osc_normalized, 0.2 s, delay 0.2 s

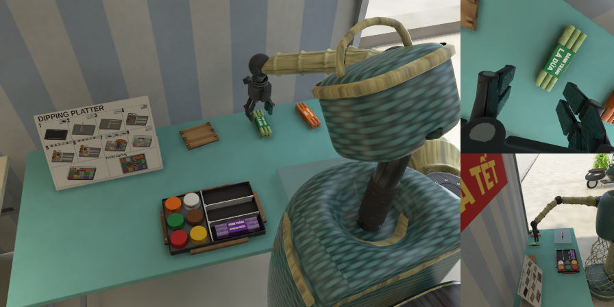R 893 -204 929, -1 0 -100, 6 -100 0, 75. Base. Camera -215 349 2039, 63 -24 -74, -38 -92 -3

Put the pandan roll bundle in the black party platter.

[0.061, -0.040, -0.152, -0.003, -0.007, -0.046, -0.33, 0.000, 0.000, 0.000]
